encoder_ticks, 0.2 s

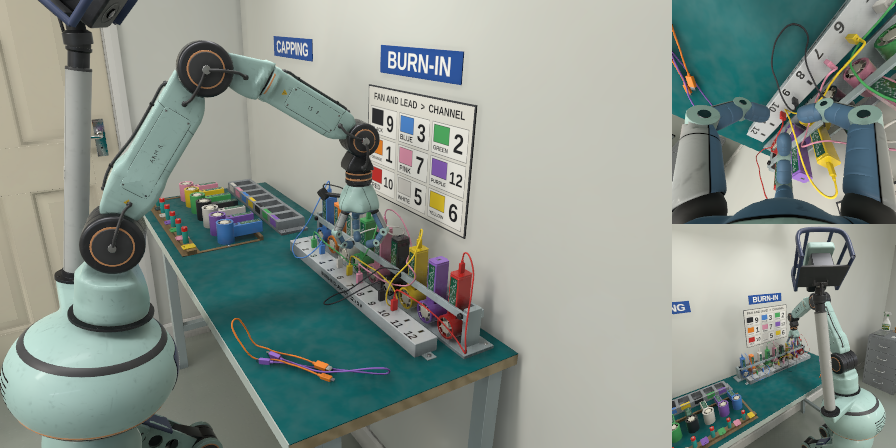R joints 12 17 96 1 57 -18, 468 -106 181, 0 -2 -100, 99 10 0, 34, tips 0 -26 132, 21 12 133, -22 13 133. Torso joints 208. Base. Camera -134 -1077 683, 45 81 -37, 87 -49 -1
2185,2243,3135,2060,2698,1839,34,0,-26,132,21,12,133,-22,13,133,208,0,0,2048

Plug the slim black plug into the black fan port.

2202,2266,3207,2080,2608,1890,34,0,-26,132,21,12,133,-22,13,133,208,0,0,2048
